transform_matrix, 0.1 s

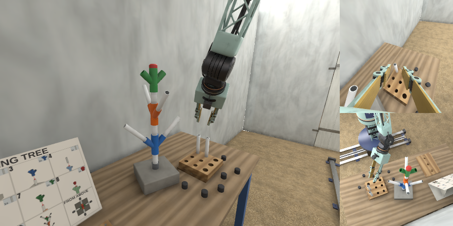R 881 -199 291, 39 -52 -76, -90 -38 -21, 44. Camera 511 494 534, 63 -73 -27, -75 -66 1
matrix: 0.183 -0.901 0.393 0.881 -0.764 -0.382 -0.520 -0.199 0.619 -0.205 -0.758 0.291; gripper: 0.044

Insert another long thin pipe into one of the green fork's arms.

matrix: 0.289 -0.884 0.368 0.884 -0.668 -0.461 -0.584 -0.238 0.686 -0.077 -0.724 0.251
